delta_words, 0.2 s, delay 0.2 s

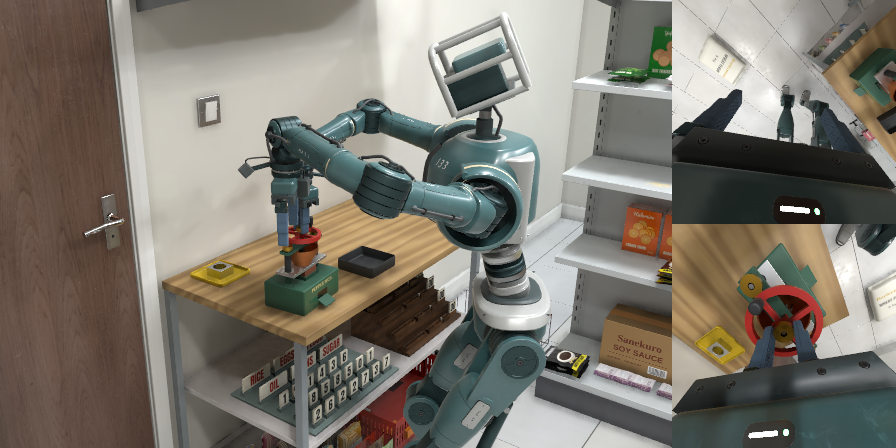R -95 691 1798, 0 100 0, 56 0 -83, 27. L -101 550 1418, 0 100 0, 11 0 99, 110. Base. Camera 904, 0 35 93, 100 0 0

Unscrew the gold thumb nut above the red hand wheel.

R right 1 down 1 near 1 cw 15 open 15 L right 0
